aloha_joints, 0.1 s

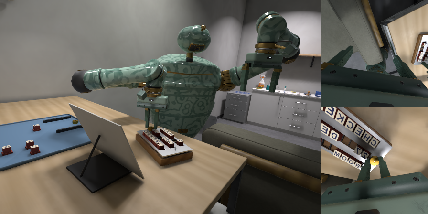R joints 101 58 -72 133 -130 126 53, 420 -225 56, 1 0 -100, -38 -92 0, 23. L joints 143 32 -97 93 164 -124 106, 512 142 231, 0 0 -100, 0 -100 0, 110. Torso joints 163. Base. Camera 1079 -331 301, -95 20 -24, 19 98 6
[2.493, 0.552, -1.700, 1.632, 2.857, -2.158, 1.843, 1.00, 1.766, 1.006, -1.264, 2.323, -2.261, 2.204, 0.928, 0.21, 0.163, 0.000, 0.000, 0.000]

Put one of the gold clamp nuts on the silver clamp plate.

[2.494, 0.552, -1.700, 1.631, 2.858, -2.159, 1.843, 1.00, 1.759, 1.004, -1.266, 2.323, -2.259, 2.202, 0.933, 0.13, 0.163, 0.000, 0.000, 0.000]
